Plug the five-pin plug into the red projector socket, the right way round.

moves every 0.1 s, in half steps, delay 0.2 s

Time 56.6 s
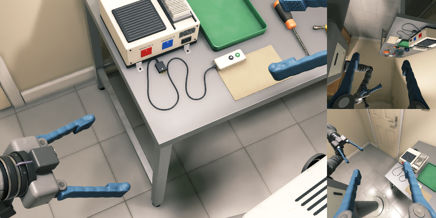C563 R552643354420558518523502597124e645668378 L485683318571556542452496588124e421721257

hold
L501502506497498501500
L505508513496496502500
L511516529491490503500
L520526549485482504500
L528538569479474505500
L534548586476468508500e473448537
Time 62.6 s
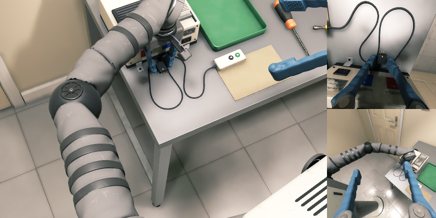C563 R552643354420558518523502597124e645668378 L510764416500600500410500456032e467689345

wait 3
L499494497
L499484494500500500500
L501466484500504500500
L504448476500512500500
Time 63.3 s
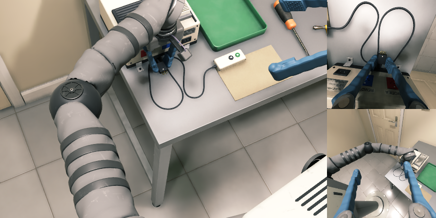C563 R552643354420558518523502597124e645668378 L510764416500600500410500456023e467689345

L506438466500526500500
L507438457498536499500
L505448460498544499500
L504462469498550499500
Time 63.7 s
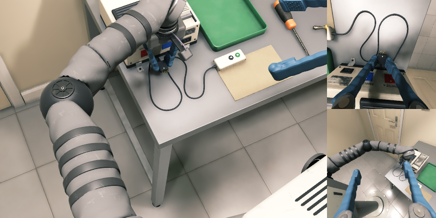C563 R552643354420558518523502597124e645668378 L511756412500600501407500463023e463684344

L503480481497562501500
L501490491499576502500
L499498497500594500500
L500498500500608500500
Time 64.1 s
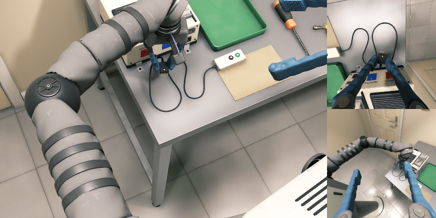C563 R552643354420558518523502597124e645668378 L511749407500600500400500491023e458679342

L500500500500616500500
L500500500500620500500
L500500500500620500500e502486501
L500500500500622500500
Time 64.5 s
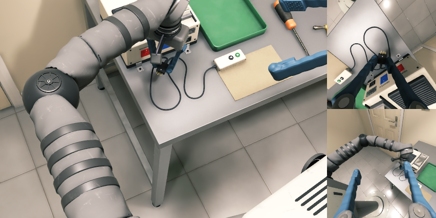C563 R552643354420558518523502597124e645668378 L511749406500600500413500549023e458675342

L500498500500622500500
L500500500500622500500
L500500500500622500500
L500500500498620499500
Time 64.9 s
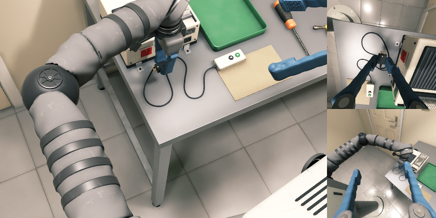C563 R552643354420558518523502597124e645668378 L511749406500600500468500595023e459672342

L502498501500610500500
L500500500500596500500
L493502500500578500500
L484506499500564500500
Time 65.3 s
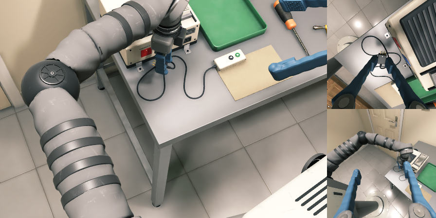C563 R552643354420558518523502597124e646668378 L511749406500600500537500593023e459668342

L477508499500554500500
L474510502500550500500
L474508507500546500500
L479506510500542500500
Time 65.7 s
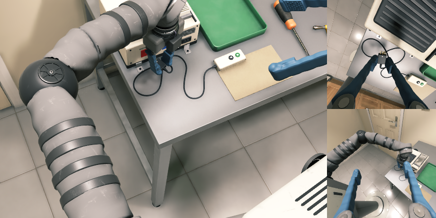C563 R552643354420558518523502597124e646668378 L509749406500600500572500569023e458667342

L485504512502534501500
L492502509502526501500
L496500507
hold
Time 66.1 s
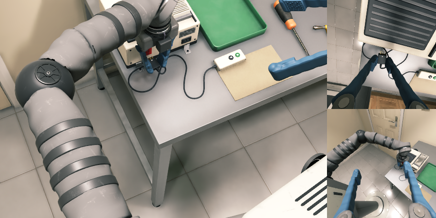C563 R552643354420558518523502597124e646668378 L506751407500600500587500549023e457667341

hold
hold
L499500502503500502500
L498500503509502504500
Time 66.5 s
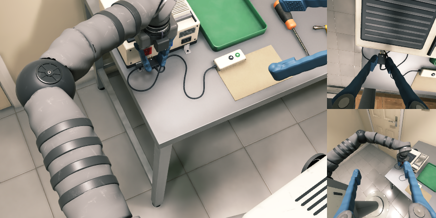C563 R552643354420558518523502597124e646668378 L505751408500600501590500543023e458667341

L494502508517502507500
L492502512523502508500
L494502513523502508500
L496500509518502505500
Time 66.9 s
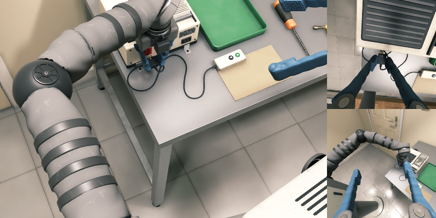C563 R552643354420558518523502597124e646668378 L504751409497600507591500542023e457666341

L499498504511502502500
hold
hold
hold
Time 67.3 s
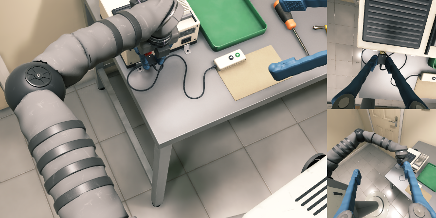C563 R552643354420558518523502597124e645668378 L504751410494598517591498541023e454666339

L498502503
L497502505
L496502507
L496500507
L497500508502500501500
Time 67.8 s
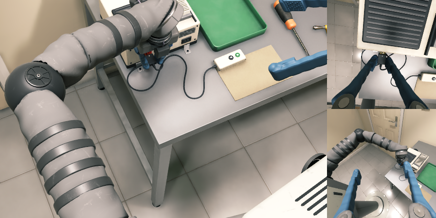C563 R552643354420558518523502597124e646668378 L503751411494598517591498541023e454666339

L497500508
L497500508
L497500508
hold
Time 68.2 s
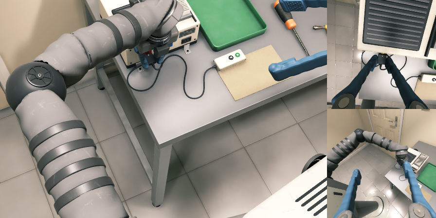C563 R552643353420558518523502597124e645668378 L503751411494598517591499541023e454666339

hold
L496500509
L495500511
L494500516
L492500519
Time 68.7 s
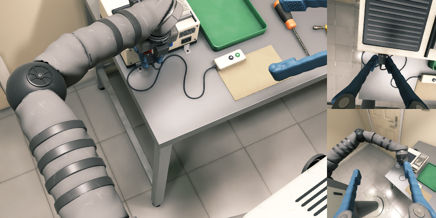C563 R552643353420558518523502597124e646668378 L503751412494598517591499541023e454666339

L490500522
L490500522
L491500520
hold
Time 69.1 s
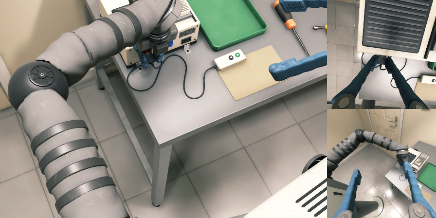C563 R552643353420558518523502597124e645668378 L502751413494598516591499541023e455666340

L496500509
L498500506e494508498
L501500503
L501500498
